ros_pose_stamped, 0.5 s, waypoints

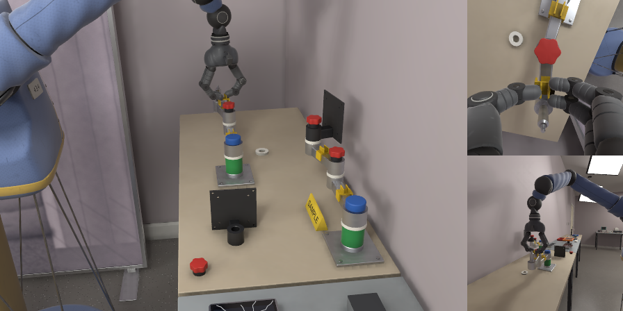R 690 159 179, 0 -4 -100, -99 -11 0, 10, tips 0 -17 157, 15 15 159, -15 15 159. Base. Camera 447 -1354 712, 16 88 -44, 98 -19 -3
pose: {position: {x: 0.6901, y: 0.1587, z: 0.1792}, orientation: {x: 0.746, y: -0.666, z: 0.015, w: 0.015}}
gripper: {position: 0.0095}
thumb: {thumb_x: 0.0000, thumb_y: -0.0172, thumb_z: 0.1572}
index: {index_x: 0.0152, index_y: 0.0149, index_z: 0.1594}
middle: {middle_x: -0.0152, middle_y: 0.0148, middle_z: 0.1594}
base: {forward: 0.0000, left: 0.0000, turn_left: 0.000}

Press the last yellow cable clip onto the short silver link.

pose: {position: {x: 0.6888, y: 0.1584, z: 0.1711}, orientation: {x: 0.743, y: -0.669, z: 0.000, w: 0.016}}
gripper: {position: 0.0000}
thumb: {thumb_x: 0.0000, thumb_y: -0.0050, thumb_z: 0.1503}
index: {index_x: 0.0152, index_y: 0.0041, index_z: 0.1540}
middle: {middle_x: -0.0152, middle_y: 0.0044, middle_z: 0.1542}
base: {forward: 0.0003, left: 0.0001, turn_left: 0.000}
